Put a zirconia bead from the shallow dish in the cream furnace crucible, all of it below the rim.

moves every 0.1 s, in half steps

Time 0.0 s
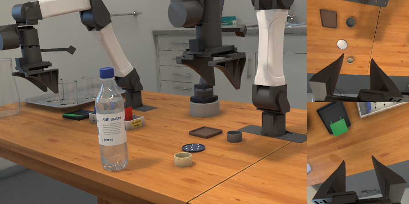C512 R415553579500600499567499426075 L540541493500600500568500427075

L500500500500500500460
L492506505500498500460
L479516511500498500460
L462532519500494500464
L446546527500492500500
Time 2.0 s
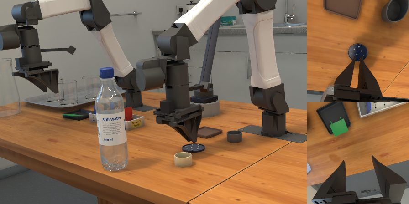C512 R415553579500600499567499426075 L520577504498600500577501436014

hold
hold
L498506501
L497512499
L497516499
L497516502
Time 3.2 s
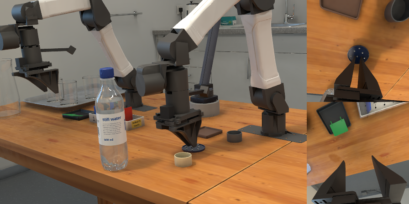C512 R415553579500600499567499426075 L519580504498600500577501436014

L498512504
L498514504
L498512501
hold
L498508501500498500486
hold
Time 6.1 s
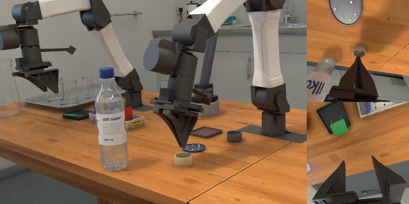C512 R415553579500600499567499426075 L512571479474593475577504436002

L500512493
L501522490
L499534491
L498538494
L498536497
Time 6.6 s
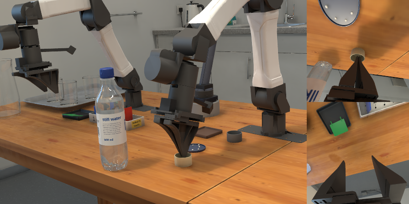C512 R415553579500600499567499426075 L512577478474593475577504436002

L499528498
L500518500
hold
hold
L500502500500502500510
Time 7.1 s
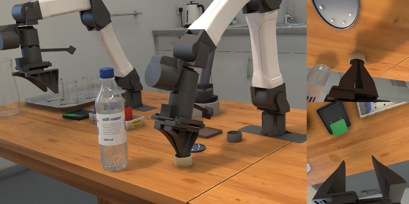C512 R415553579500600499567499426075 L512580478474593475577504436006

L500502500500502500507
L500500500
L500484500
L500464500502502499500
L499436498507502493500
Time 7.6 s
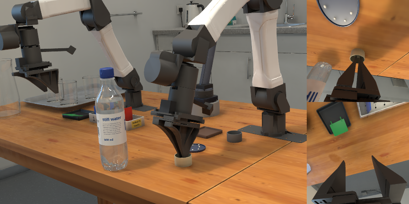C512 R415553579500600499567499426075 L512576477474594476577504436008

L500420500518502487532
L503420501523502481500
L505430504528502477500
L504448502525502479500
L504468502519502485500
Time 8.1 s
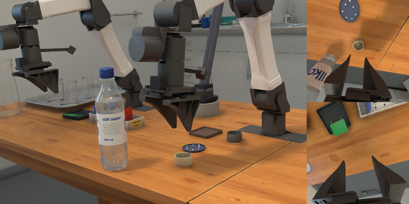C512 R415553579500600499567499426075 L512560477488599493577504436040

L503484501511502491500
hold
hold
hold
hold
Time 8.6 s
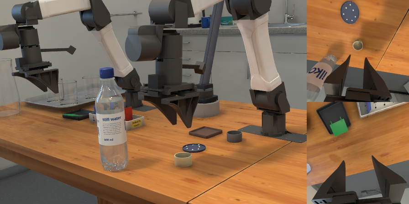C512 R415553579500600499567499426075 L512559477491599496577504436040

hold
hold
hold
hold
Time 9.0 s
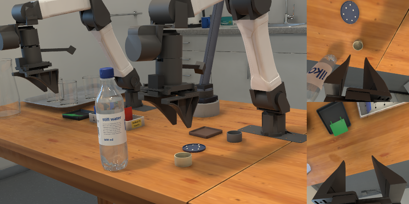C512 R415553579500600499567499426075 L512559477491599496577504436040

hold
hold
hold
hold
hold
hold
hold
hold
hold
hold
hold
hold
hold
hold
hold
hold
hold
hold
hold
hold
hold
hold
hold
L501500502
done
